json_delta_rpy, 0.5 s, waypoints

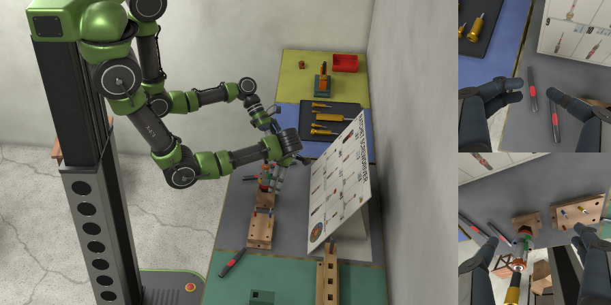R 515 37 1008, -17 9 -98, -27 -96 -4, 121, tips 0 -69 146, 12 70 147, -12 68 147. L 522 280 983, 58 0 -82, 0 -100 0, 32, tips 0 25 130, 12 -24 131, -12 -24 131. Base. Camera 424 -1361 2223, -4 78 -62, 100 4 -2

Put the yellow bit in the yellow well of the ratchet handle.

{"right": {"position": {"x": -3.9, "y": -25.2, "z": -10.0}, "rotation": {"roll": -0.1, "pitch": -0.2, "yaw": 0.1}, "grip": 0.80, "thumb": {"thumb_x": 0.0, "thumb_y": 11.0, "thumb_z": -0.6}, "index": {"index_x": 0.0, "index_y": -12.0, "index_z": -0.5}, "middle": {"middle_x": 0.0, "middle_y": -11.6, "middle_z": -0.7}}, "left": {"position": {"x": 0.5, "y": -0.2, "z": 0.4}, "rotation": {"roll": 0.4, "pitch": 0.1, "yaw": 0.1}, "thumb": {"thumb_x": 0.0, "thumb_y": -0.6, "thumb_z": 0.3}, "index": {"index_x": 0.0, "index_y": -0.1, "index_z": -0.1}, "middle": {"middle_x": 0.0, "middle_y": -0.1, "middle_z": -0.1}}, "base": {"forward": 0.1, "left": -0.3, "turn_left": 0.0}}
